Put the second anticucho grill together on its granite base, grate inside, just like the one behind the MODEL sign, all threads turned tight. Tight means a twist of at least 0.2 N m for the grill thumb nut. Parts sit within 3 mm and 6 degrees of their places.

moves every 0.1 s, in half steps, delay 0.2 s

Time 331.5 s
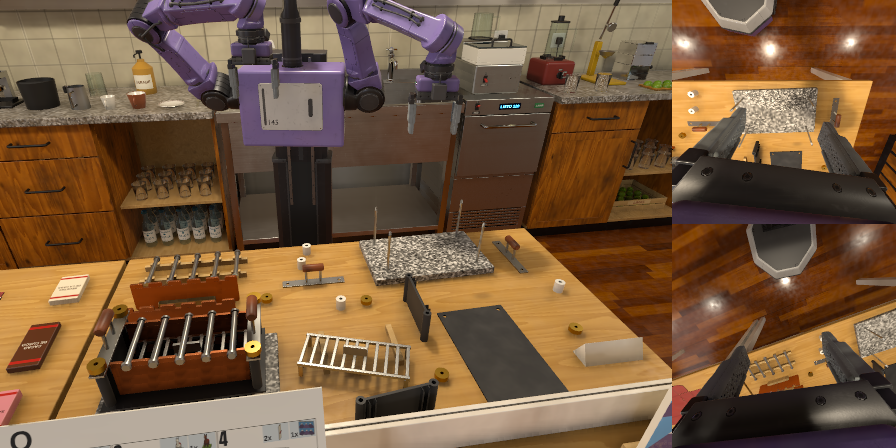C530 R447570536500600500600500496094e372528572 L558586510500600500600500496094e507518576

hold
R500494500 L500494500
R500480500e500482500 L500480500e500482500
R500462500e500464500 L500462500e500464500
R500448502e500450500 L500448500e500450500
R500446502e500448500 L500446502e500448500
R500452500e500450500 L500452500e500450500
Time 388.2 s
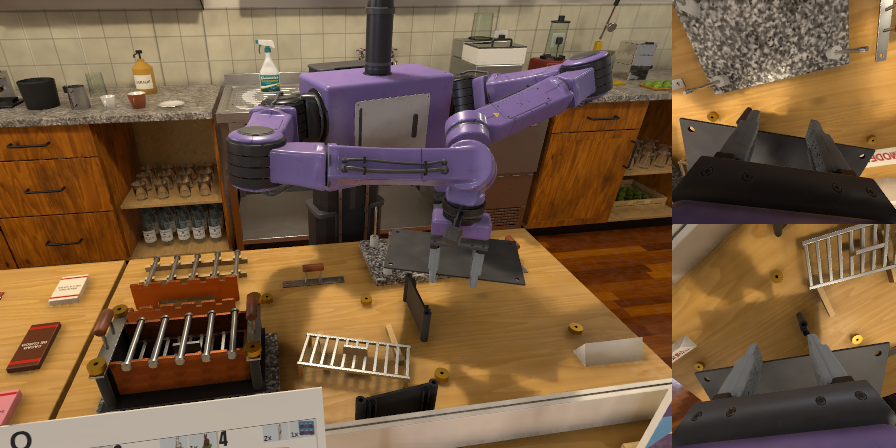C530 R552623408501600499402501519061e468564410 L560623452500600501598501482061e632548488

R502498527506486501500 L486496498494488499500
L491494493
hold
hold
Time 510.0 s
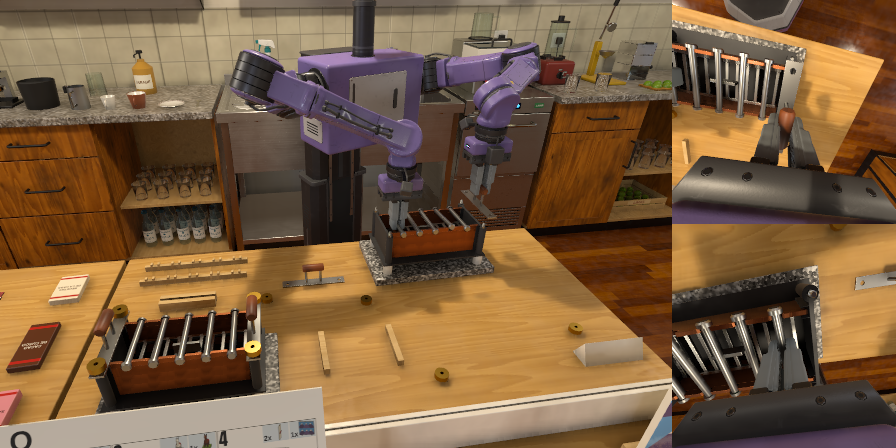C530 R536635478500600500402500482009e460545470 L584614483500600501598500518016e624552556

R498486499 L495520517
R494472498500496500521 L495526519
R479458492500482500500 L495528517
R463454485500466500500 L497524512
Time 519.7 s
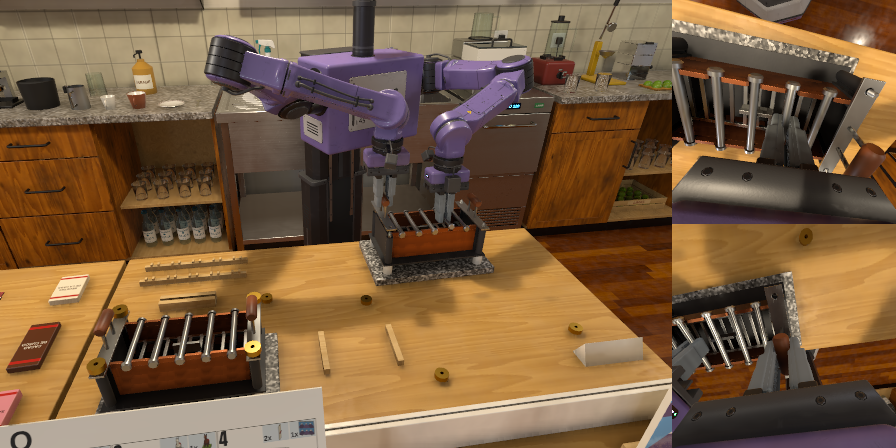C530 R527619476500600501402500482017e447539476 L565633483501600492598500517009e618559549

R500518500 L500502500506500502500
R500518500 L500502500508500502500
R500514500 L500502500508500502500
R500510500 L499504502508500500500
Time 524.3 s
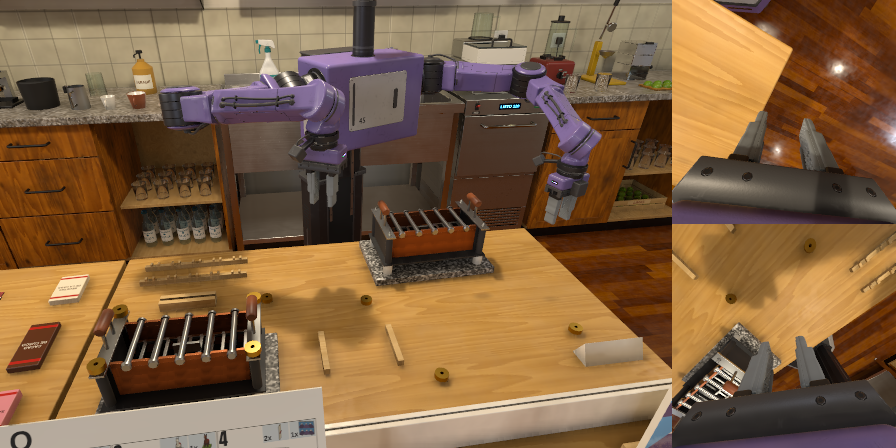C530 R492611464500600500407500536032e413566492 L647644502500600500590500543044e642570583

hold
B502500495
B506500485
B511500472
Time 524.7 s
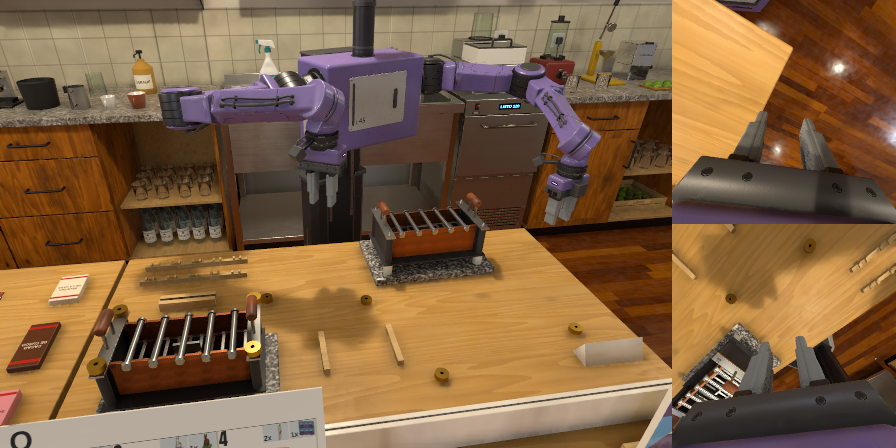C530 R492611464500600500407500536032e413566492 L647644501500600500590500543044e642570583

B515499460
R499504498 L497500495 B519499450
R496502499 B523499442
L498500498 B526499436
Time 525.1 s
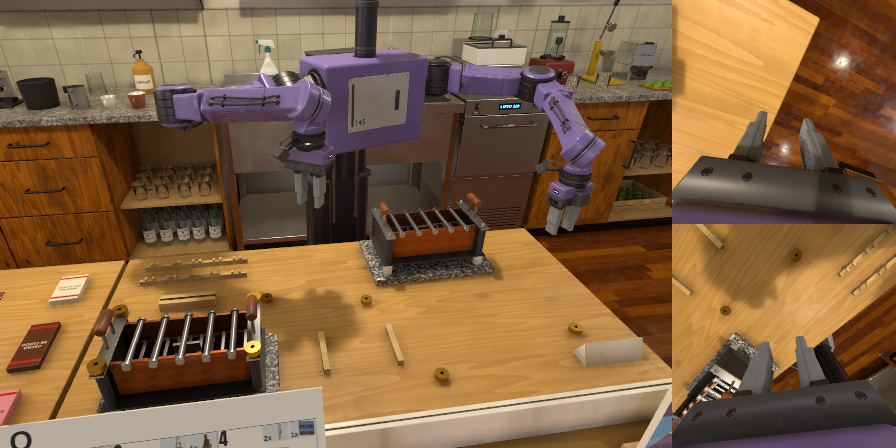C530 R483611462500600500411500545032e409566496 L641644485500600500594500535044e644570570

B528498428
B530498423
L496500498 B532498421
B532498420
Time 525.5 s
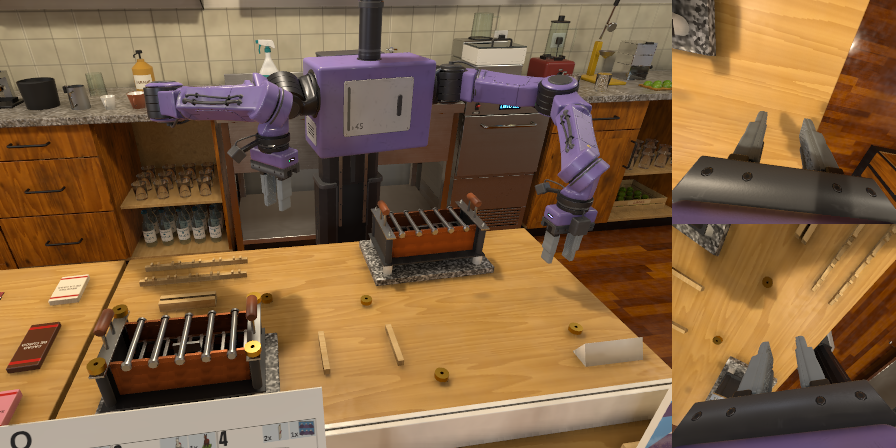C530 R461611460500600500423500564032e395566511 L620644447500600500599500513044e642570525

B531497419
B531498421
B530498427
B527498432
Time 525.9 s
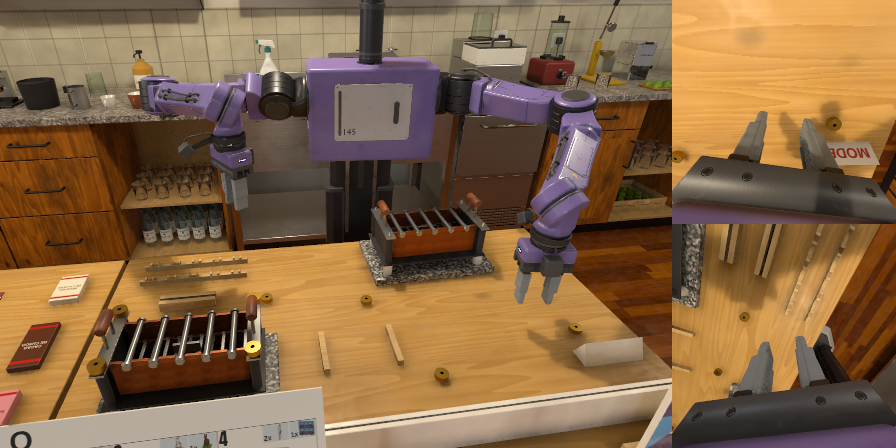C530 R439611463500600500440500580032e387566529 L590644413500600500599500489044e629570484

B524498437
L501498504 B521498447
B518499457
L504498503 B513499468
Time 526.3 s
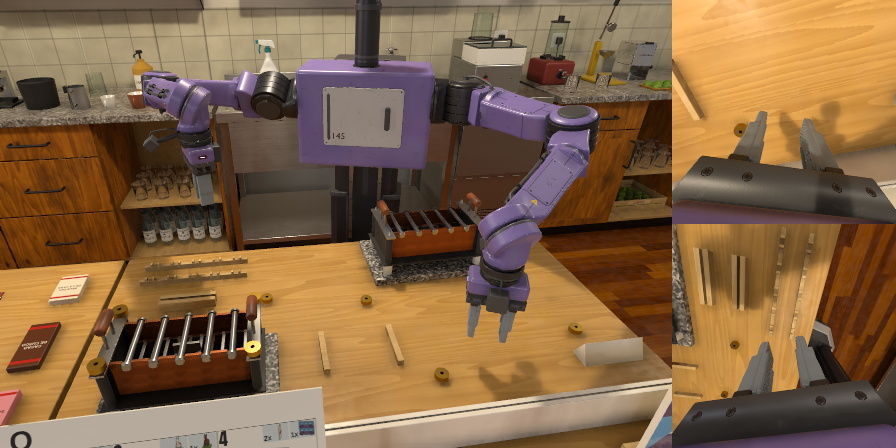C530 R422611469500600500456500590032e383566544 L561644391500600500596500471044e613570454

B509499478
R503498501 B504499489
R503498501 L505498501
hold
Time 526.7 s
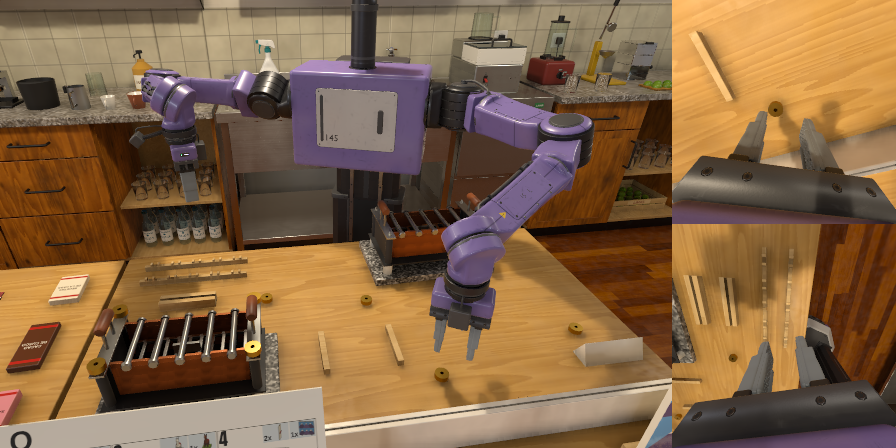C530 R416611472500600500463500593032e383566549 L549644385500600500593500464044e606570444

hold
hold
hold
hold
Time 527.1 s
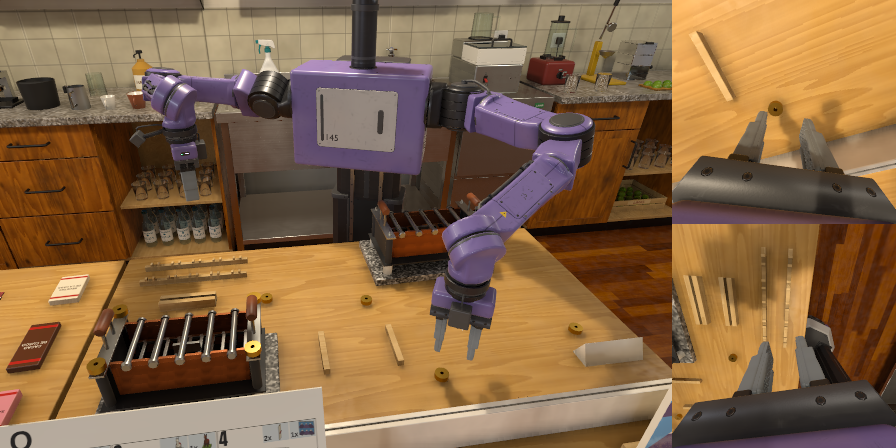C530 R416611472500600500463500593032e383566549 L550644385500600500593500464044e606570444

R500500500
hold
hold
R500500500 L493508500 B500500500
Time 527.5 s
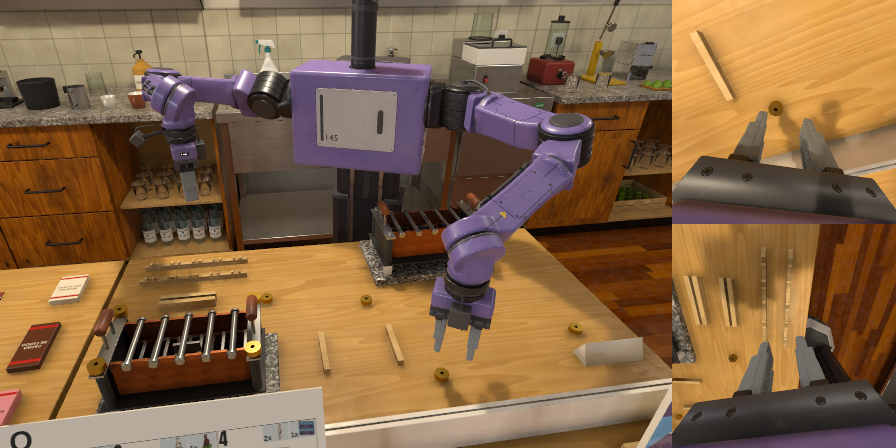C530 R416611472500600500463500593032e383566549 L550644385500600500593500464044e606570444

L486520499500502500500
L481542500
L481560500500502500500
L488568500500502500500
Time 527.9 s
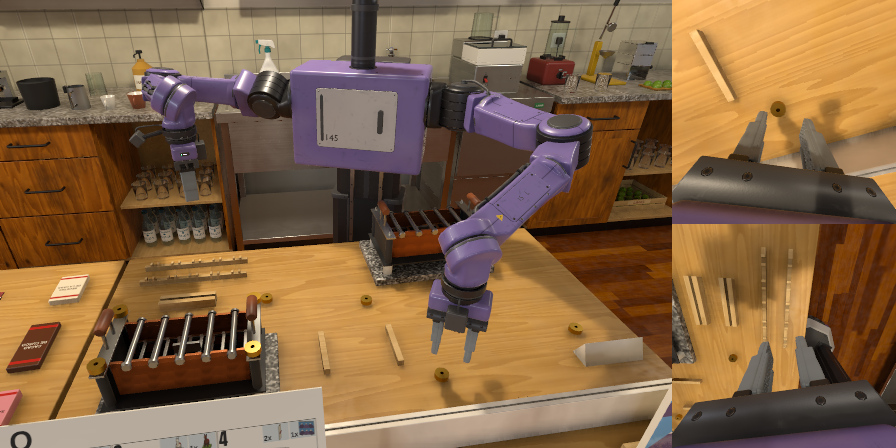C530 R416611472500600500463500593032e383566549 L548646385500600500593500463044e605570444

L494564501e486534497
L498548501e492524498
L500530500e495520499
L500514500e497506499
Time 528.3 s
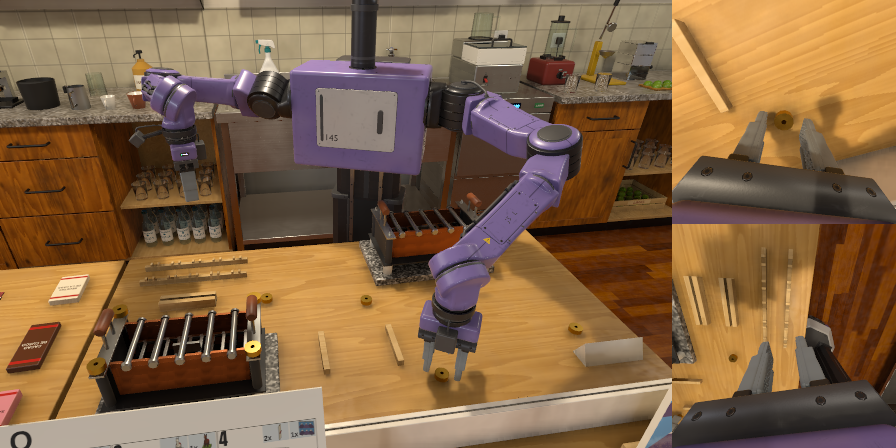C530 R416611472500600500463500593032e383566549 L546659385500600500593500463044e601576442

hold
hold
hold
L500500500500500500460
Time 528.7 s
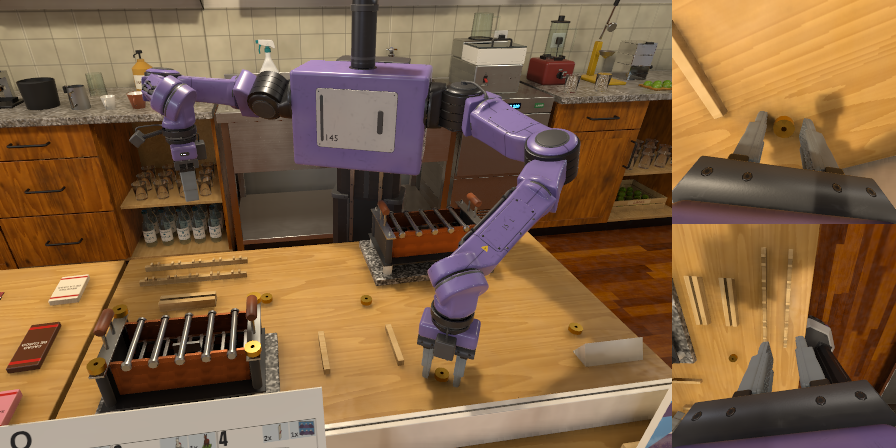C530 R416611472500600500463500593032e383566549 L546660385500600500593500462044e601577442

L500500500500500500460
L500500500500500500461
hold
hold
hold
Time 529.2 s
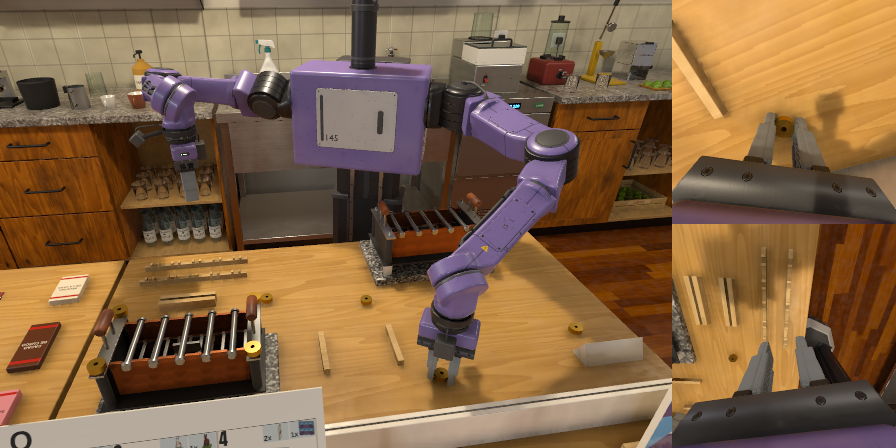C530 R416611472500600500463500593032e383566549 L546660385500600500593500462025e601577442

R509504492500490500513 L500486504500496500500
R524512481500478500500 L503468512500490500500
R544522464500458500500 L510440532500476500500
R561532450500442500500 L516420554500460500500e557456524
R575538439500430500500 L523406577500442500500e572448539
R584540434499422498500 L526402594502428499500e578446549
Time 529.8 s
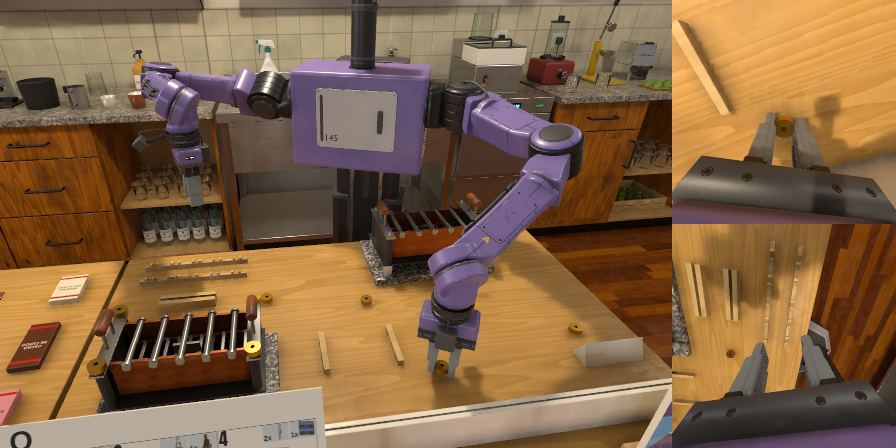C530 R421614468500600500448500585045e383556541 L547654388500600499596500471025e607571444

R587542432499420498500 L528400602503420501500e574450554
R589542431498418497500 L529400606503418501500e570456558
R589544431498418497500 L529400606503418501500e566460563
R589544431498418497500 L529400606503420498500e559466563
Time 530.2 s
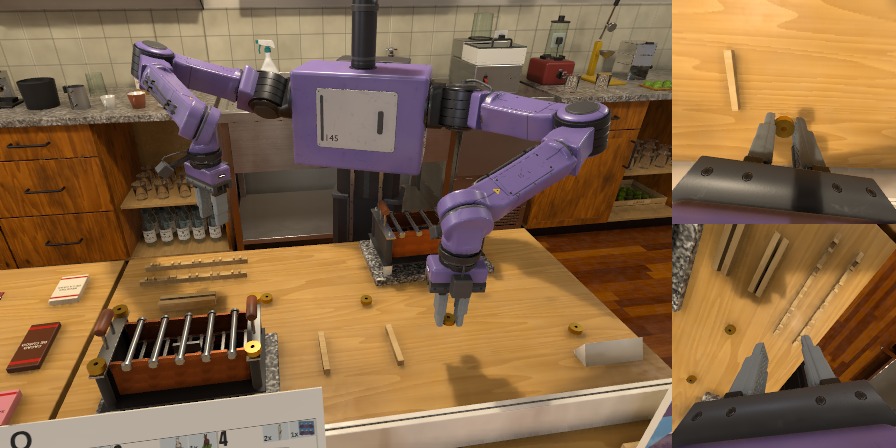C530 R433620458499600501419499558045e387547525 L551638402500600499600500508025e617564451

R589544431499418498500 L527402603503422498500e553478561
R588544429499418498500 L524408595503426498500e546486557
R588544429499418498500 L520428577503440501500e533488548
R586544430498420497500 L516450554502458499500e522492533
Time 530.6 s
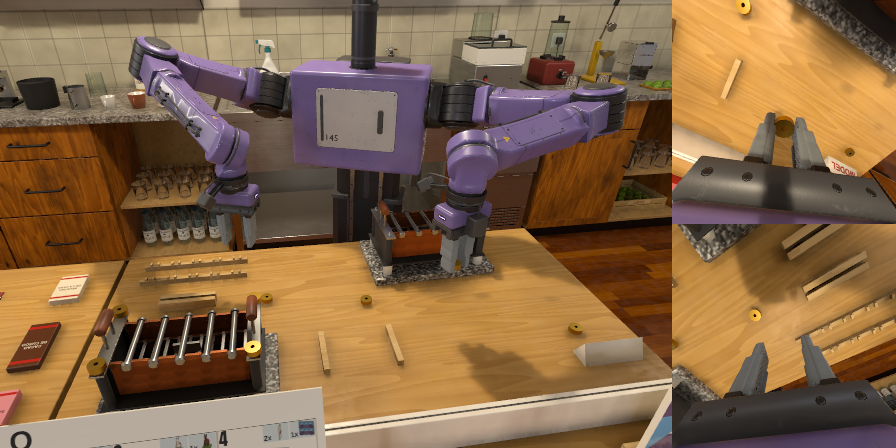C530 R450629444499600501400499506045e400544499 L556619423500600499581501559025e631558465

R586542430496420498500 L509474530502476499500
R586542430496420498500 L503488512
R584542431499420498500
R578540435499426498500
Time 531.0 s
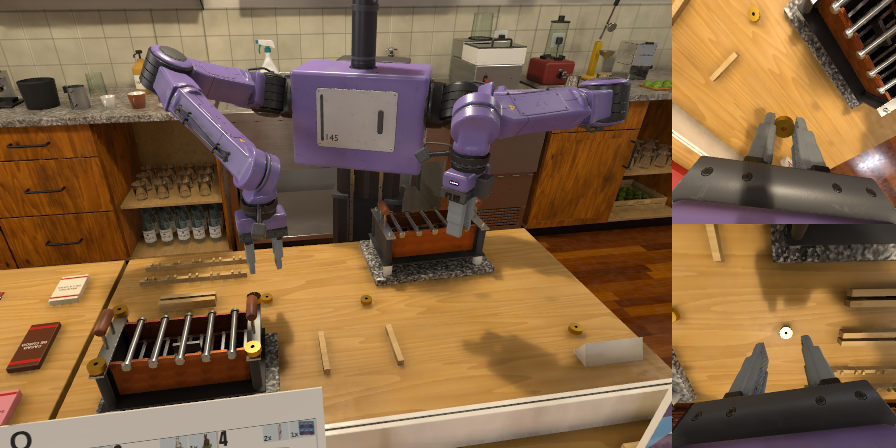C530 R463636433499600501407500463045e410547487 L559610432500600499565501576025e634557470

R563532449499440498500
R544522464497458499500
R524510481497476499500
hold
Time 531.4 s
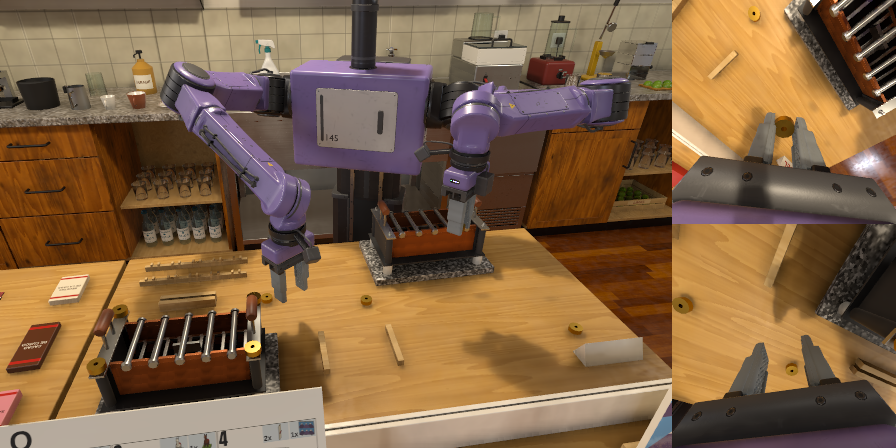C530 R477643422500600501432501427045e424553476 L559610432500600500564500577025e634557470

R503500498
hold
hold
B497500505
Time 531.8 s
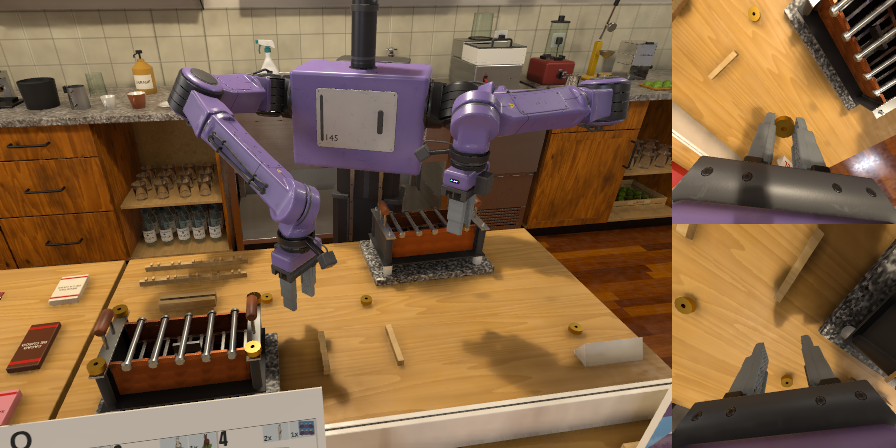C530 R480644420500600500440500420045e427555474 L559610432500600500564500577025e634557470

B489500518
B477499536
L507498508 B467499551
R506492508 B462498559
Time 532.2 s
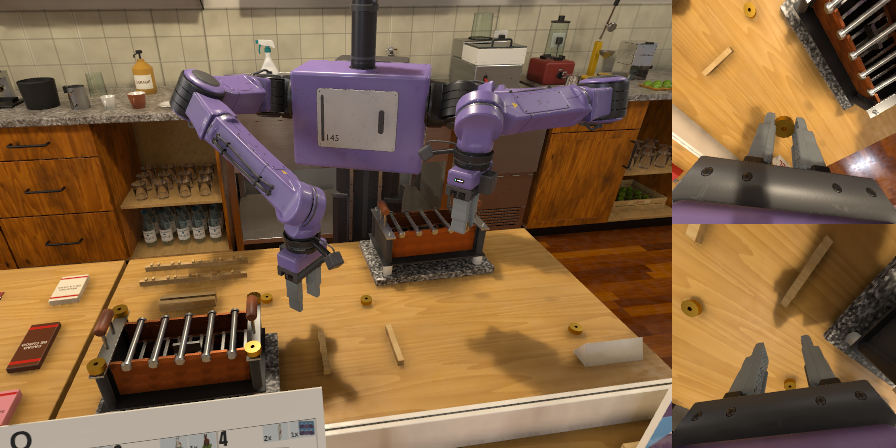C530 R488645421500600500445501417045e432555474 L565610438501600501559499580025e638557481

R504494505 B462498560
R500500500 B466498553
B474499538
B486500520
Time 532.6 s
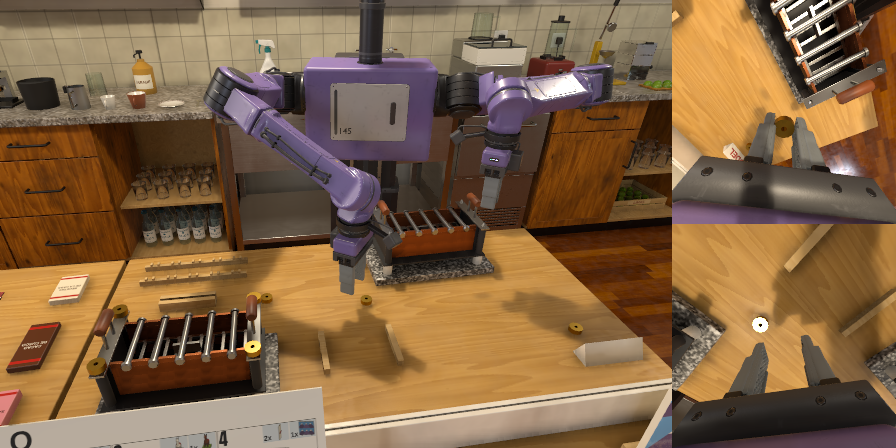C530 R513644435500600499460499408045e448555475 L586610465500600499545501590025e650557518

R494504495
L495502491
hold
hold
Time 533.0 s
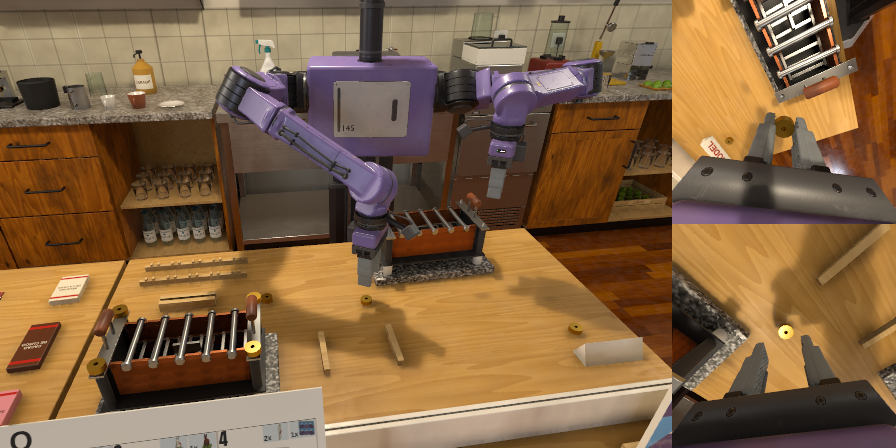C530 R516644438500600499463499407045e450555477 L589610471500600500542500591025e651557526

R501496504
hold
hold
hold
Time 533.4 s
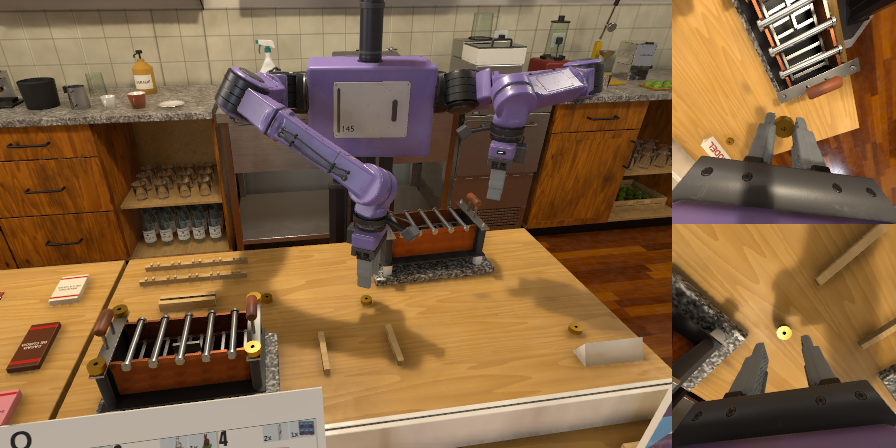C530 R516644438500600500463500407045e450555476 L589610470500600500541500591025e651557526

hold
hold
R501500502 L501502502
R498510501 L498518501
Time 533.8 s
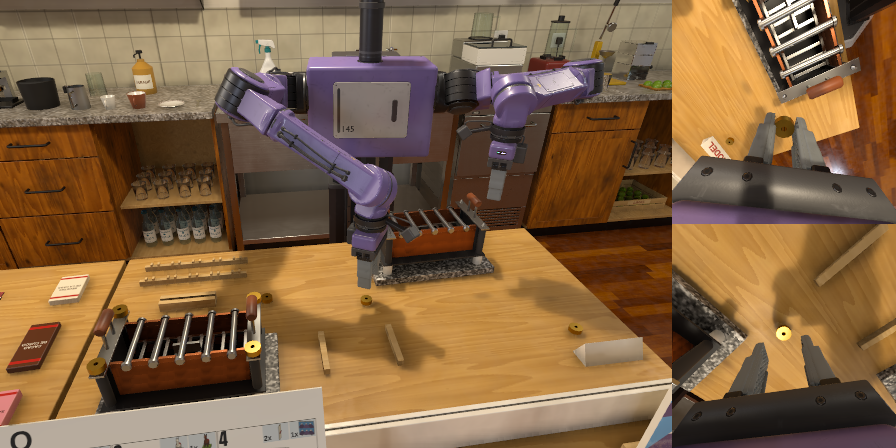C530 R516644437500600500463500407045e450555476 L589610470500600500541500591025e651557526

R498526501 L498538501
R496548501 L498552501
R497564503 L498552501
R497566503500502500500 L500536500
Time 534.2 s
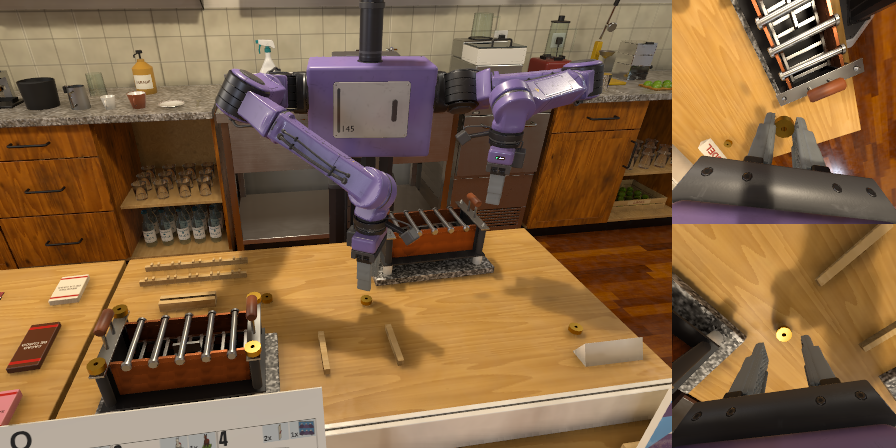C530 R516648437500600500463500407045e451557476 L588615470500600500541500591025e651558525

R499560502 L500518500
R500542500 L500504500
R500526500
L500498500500498500500
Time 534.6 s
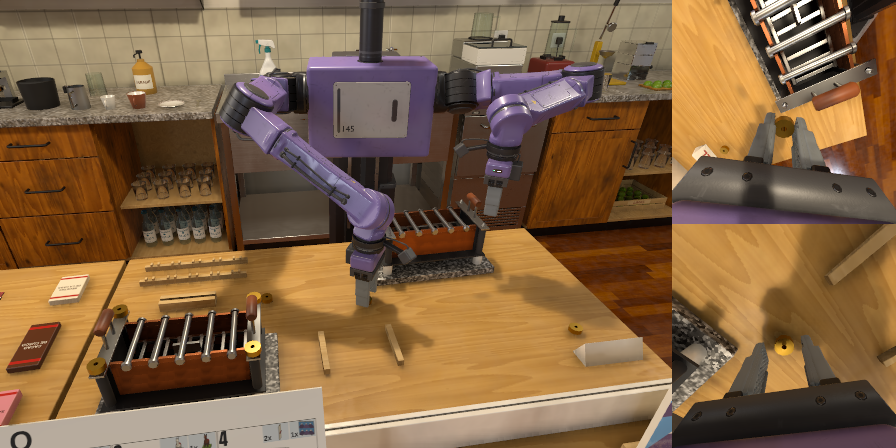C530 R516658438500600500462500407045e452562475 L588620470500600500541500591025e651559525

hold
hold
hold
R500500500500500500460
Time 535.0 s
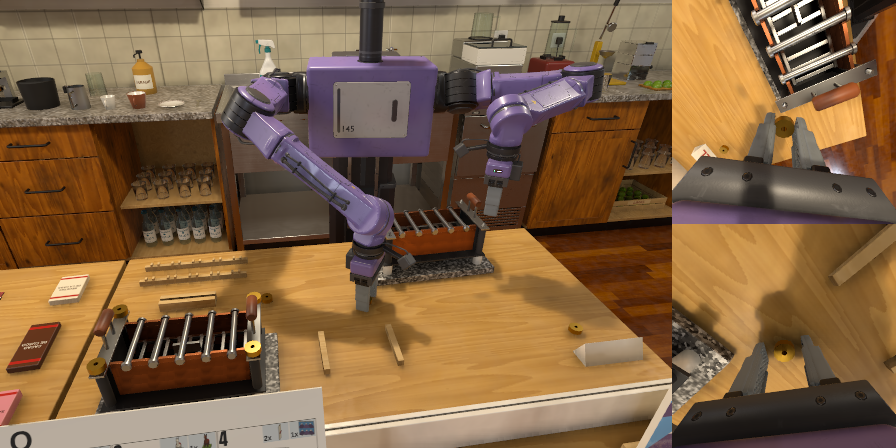C530 R516660438500600500462500407045e453564475 L588620470500600500541500591025e651559525

R500500500500500500460
R500500500500500500464
hold
hold
hold
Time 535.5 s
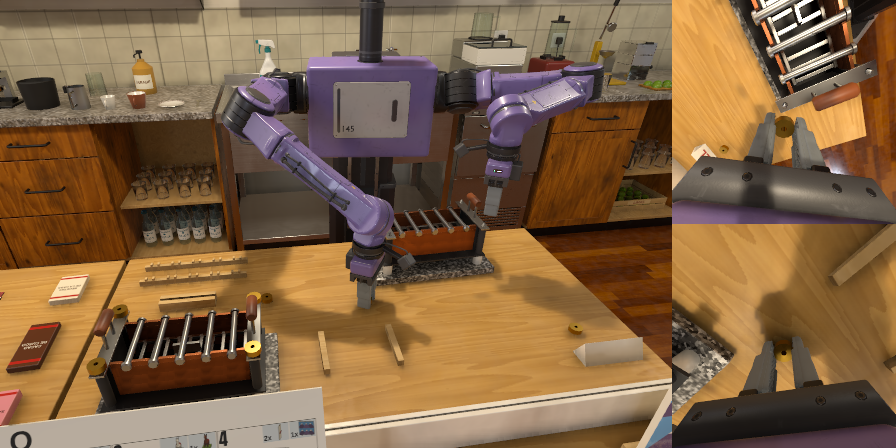C530 R516660438500600500462500407023e453564475 L588620470500600500541500591025e651559525

hold
hold
L498500499
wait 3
R501484502500498500500 L497506503
R501464502500496500500 L493514504
R502428506500490500500 L490524507
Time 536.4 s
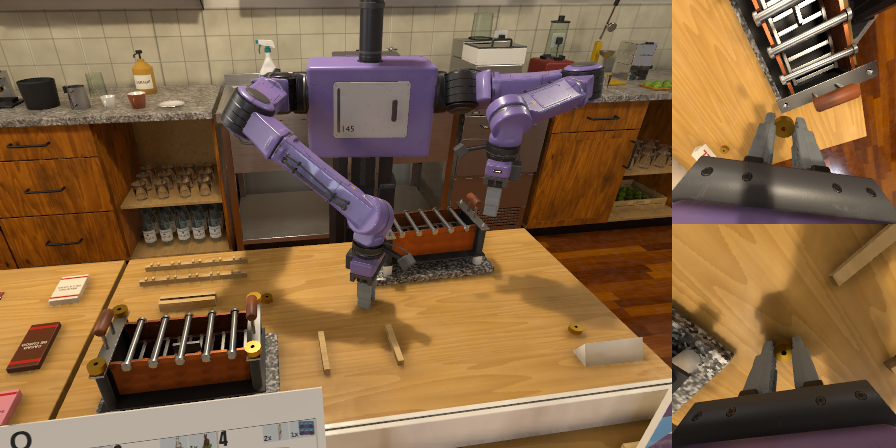C530 R516660438500600500462500407023e453564475 L588620470500600500541500591025e651559525

R501396510500484500500 L488530508
R502370516500476500500 L491530505
R504356520500468500500 L493526504
R506356527502458501500 L496520501
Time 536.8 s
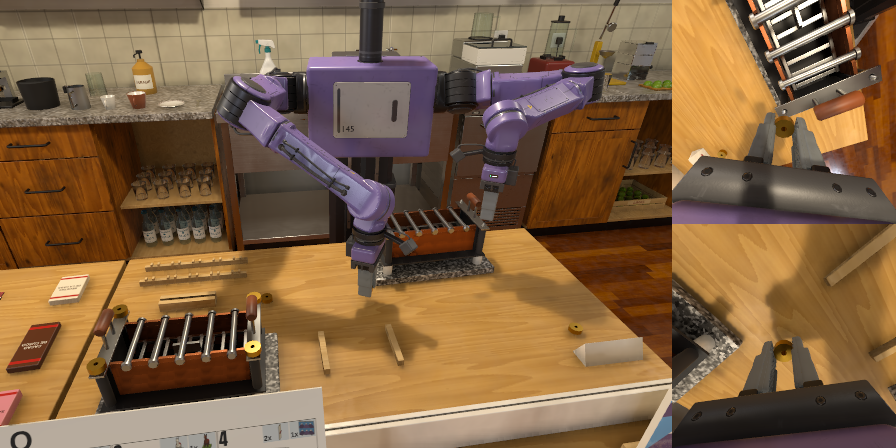C530 R516650439500600500467500406023e450558476 L587624470500600500541500591025e651560524

R505362532502448501500 L499516502
R507382540502436501500 L501512502
R508402543500428500500 L500510500
R510428549501422502500 L498504501
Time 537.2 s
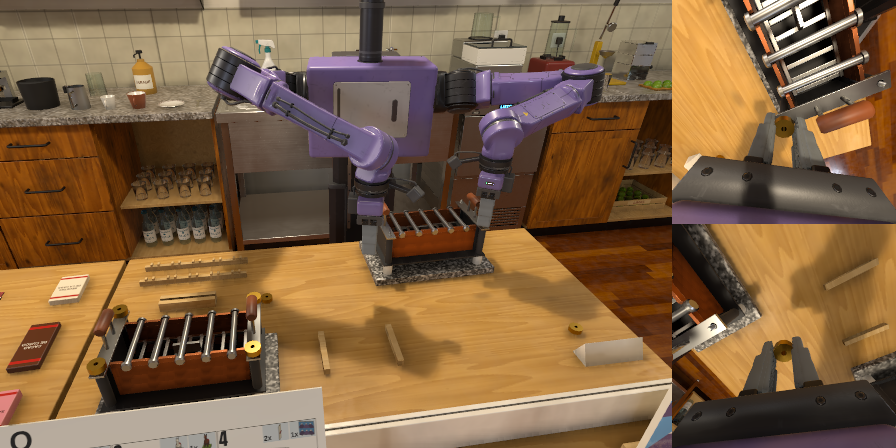C530 R517622444500600499495499400023e445541482 L586628471500600500541500591025e651560523

R510446551501420502500
R510464549502418501500
R508474550502418499500
R507482548502418499500
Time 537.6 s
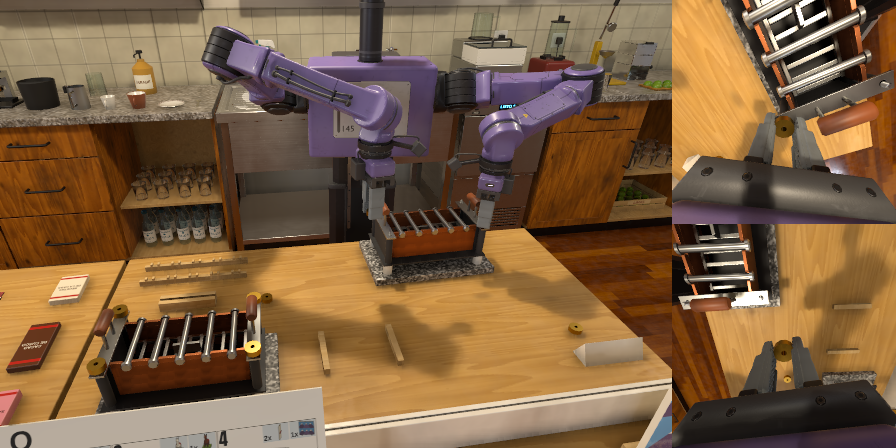C530 R518610451500600499536499407023e444536485 L586629471500600500540500591025e651560523

R507488548502420499500
R509492547501420502500
R509496547500420500500
R510498549500418500500
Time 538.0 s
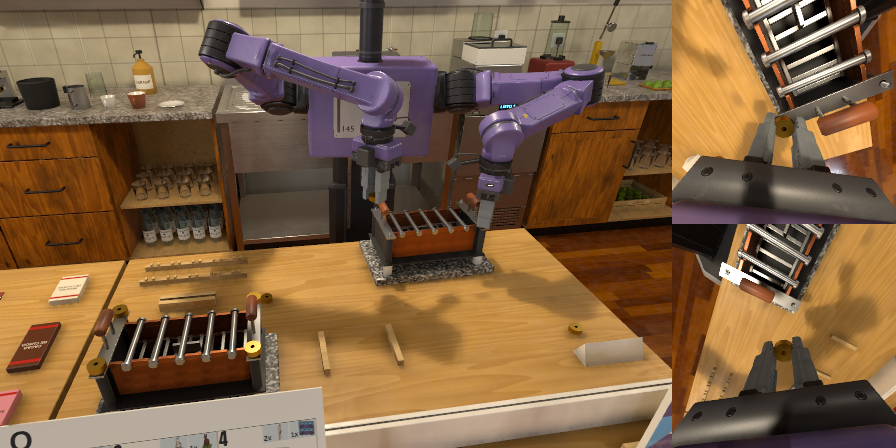C530 R520607460500600500577500436023e442534487 L586629471500600500540500591025e651560523

R508500550502418499500
R508502550502420499500
R509502547500420500500
R509504547500420500500
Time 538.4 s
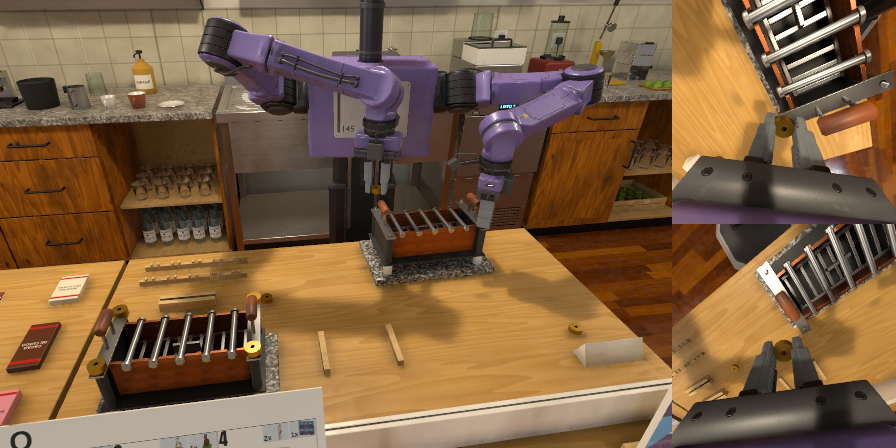C530 R521606469500600499598500481023e442533487 L586629471500600500541500591025e651560523

R510504549501418502500
R508506550501418502500
R507512548501420502500
R507522548502422499500e512500497
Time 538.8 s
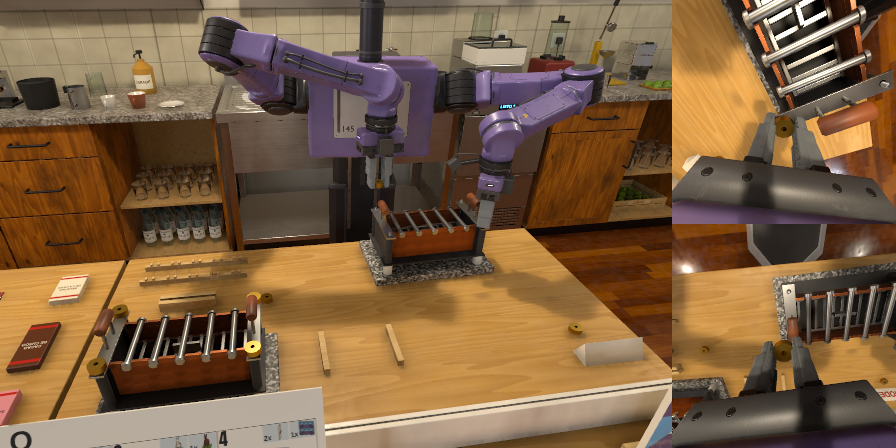C530 R523607477500600499595500531023e442532487 L586629471500600500540500591025e651560523

R509532545502424499500
R507546540502434499500
R505554532500448500500
R503550518500468500500
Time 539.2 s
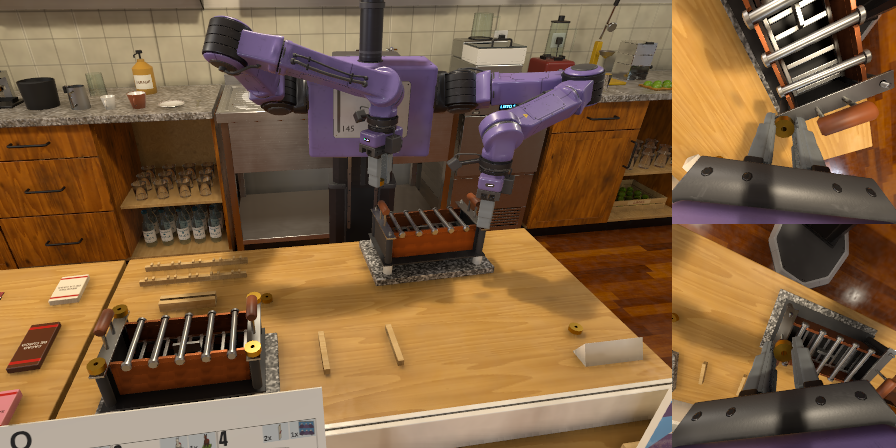C530 R525610486500600500569500572023e444532487 L586629471500600500540500591025e651560523

R501536510
R501520502
hold
hold
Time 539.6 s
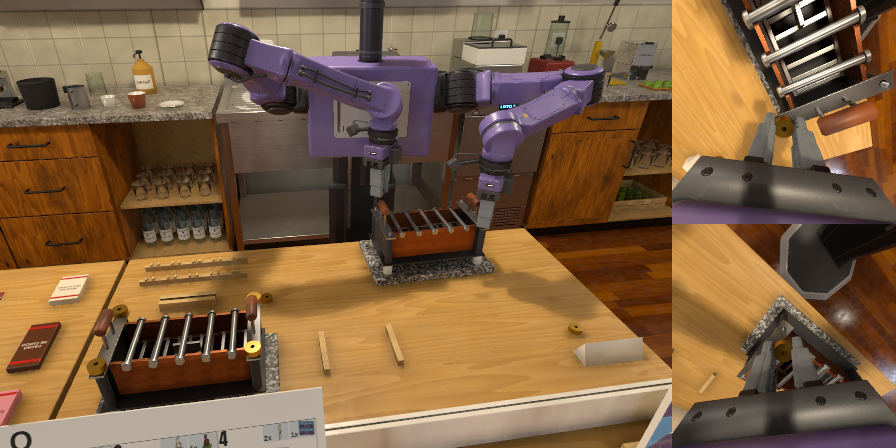C530 R526619490500600500550500587023e447535484 L586629471500600500540500591025e651560523

hold
R498506501
R496514501
R493526504500498500500
R493532504
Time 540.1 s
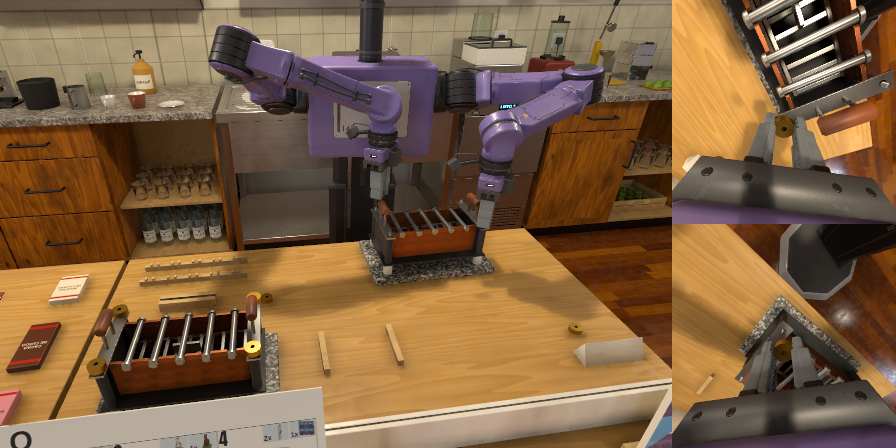C530 R526620490500600500550500587023e447536484 L586629471500600500540500591025e651560523

R493532504
R496526501
R498522501
R500518500
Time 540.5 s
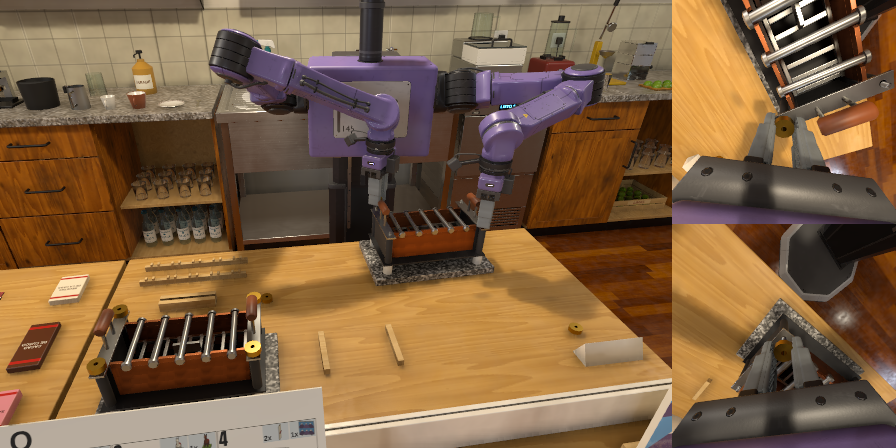C530 R524626491500600500549500587023e448538482 L586629471500600500541500591025e651560523

R500514500
R499508498499500498500
R499504498
hold
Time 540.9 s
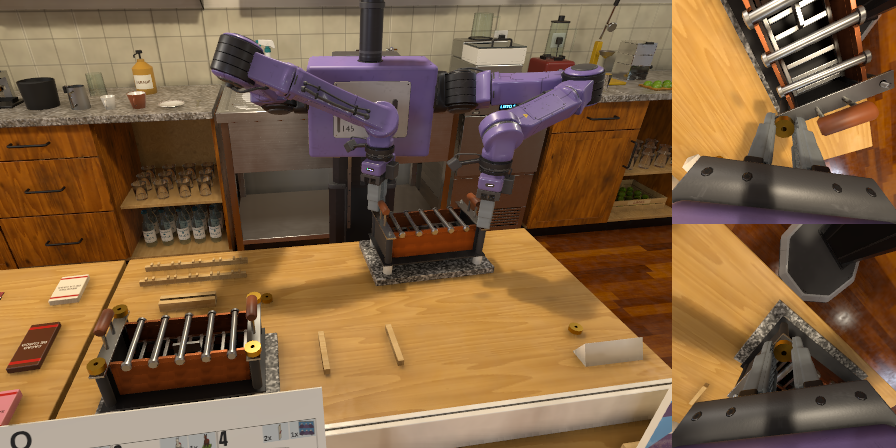C530 R524629491500600500549500587023e449539482 L586629471500600500541500591025e651560523

hold
R499502498500550500507 L498504501501550502506e503512503
R499502498500600500500 L498504501500600500500
R499502498499636498500 L499504502500636500500
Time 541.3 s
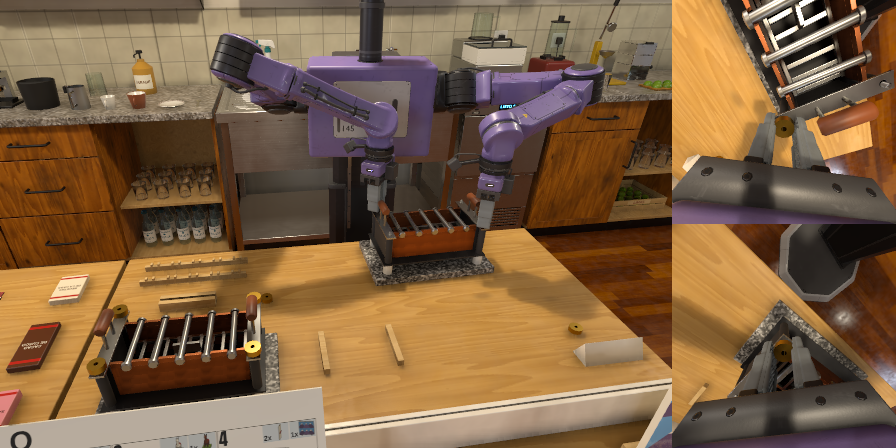C530 R524629491500600500550500587023e448540482 L586629471500600500542500591025e650560522

R499502498499644498500 L501504502500644500500
R500502500499646498500 L501504502502646499500e502516501
R500502500500648500500 L501504502502646499500
R500502500502648499500 L500504500502648499500
